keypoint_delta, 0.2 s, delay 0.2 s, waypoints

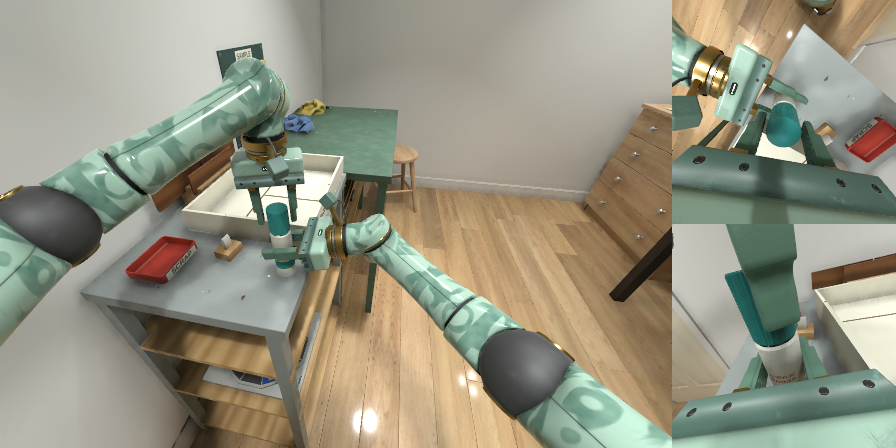R -129 371 419, -98 19 11, 11 -1 99, 39. L -110 296 419, 1 100 0, -99 1 -16, 49. Base. Camera 442, 0 60 80, 100 0 0

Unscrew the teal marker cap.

R499500499502500516499501486 L500500499521500561480500439 B500500500
